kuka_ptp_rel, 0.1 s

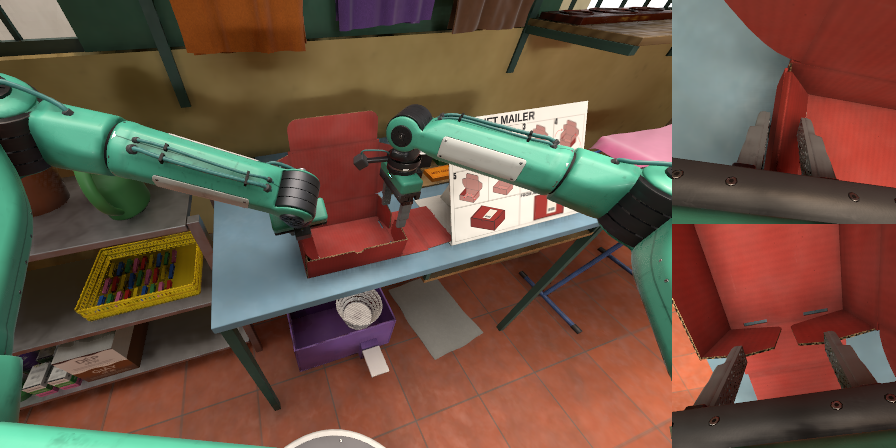R joints 89 27 -87 88 89 -93 -48, 633 -99 86, 0 0 -100, 94 34 0, 76. L joints 108 30 -117 117 65 -75 114, 581 125 61, 49 14 -86, 34 -94 5, 27. Torso joints 522. Base. Head 4 44. Camera 134 5 517, 72 5 -70, 7 -100 0

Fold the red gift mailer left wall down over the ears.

R: PTP_REL {A1 0.00, A2 -0.06, A3 -0.01, A4 -0.12, A5 0.01, A6 -0.01, A7 -0.06}
R: GRIP(76.7)
L: PTP_REL {A1 -0.32, A2 -0.43, A3 -0.47, A4 -0.13, A5 -0.25, A6 -0.41, A7 -0.28}
L: GRIP(8.5)
